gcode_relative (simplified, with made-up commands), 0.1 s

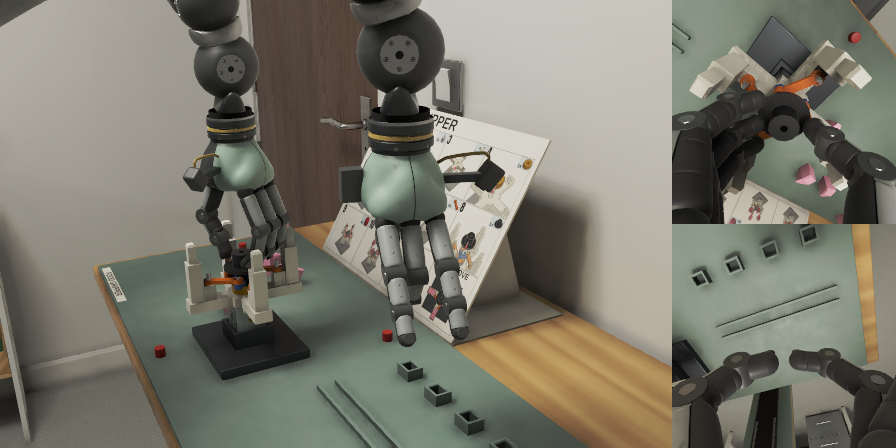R 501 -288 182, 0 0 -100, -26 -97 0, 8, tips 0 -13 129, 23 103 129, 0 12 131, -23 101 130. L 431 1 149, 0 0 -100, -58 81 0, 33, tips 0 26 145, 23 -24 146, 0 -25 147, -23 -25 147. Base. Camera 172 -856 479, 40 86 -32, 90 -43 -4

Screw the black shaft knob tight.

T1 G91 G1 X0.0 Y0.0 Z0.0 A0.0 B0.0 C0.0 S7.9
T2 G91 G1 X-0.8 Y0.6 Z-0.8 A0.1 B0.0 C7.8 S26.6
T2 M100 (thumb) 0.0 -2.6 0.0
T2 M100 (index) 0.0 2.0 0.0
T2 M100 (middle) 0.0 2.6 0.0
T2 M100 (ring) 0.0 3.0 0.0
